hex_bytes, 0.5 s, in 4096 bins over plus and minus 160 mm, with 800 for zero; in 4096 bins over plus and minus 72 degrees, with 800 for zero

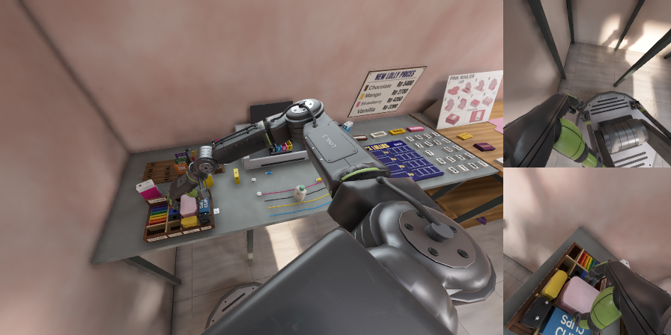R -235 545 316, -2 100 2, -97 -2 -23, 52, tips 15 11 124, 24 78 126, 6 78 125, -10 43 56, -22 42 51. L -205 788 -106, 67 74 -4, 53 -52 -67, 96, tips 15 12 123, 21 -106 124, 4 -106 125, -13 -107 122, -28 -104 102. Base. Head -33 48. Camera 1419, 0 74 67, 100 0 0

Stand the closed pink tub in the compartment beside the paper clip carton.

7F07CB75980280080E6EA7FE7D980080181B8018028148078067E685B8067E6850800800800800800800000800800800800800800800800800800800800800800800800800800800800
